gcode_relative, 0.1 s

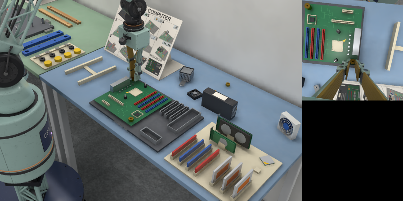R 509 258 836, 0 -1 -100, -69 72 -1, 20. Base. Camera 595 -1118 1744, -1 79 -61, 100 1 1

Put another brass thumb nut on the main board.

G91 G1 X0.0 Y0.0 Z0.0 A0.0 B0.0 C0.0 S34.5
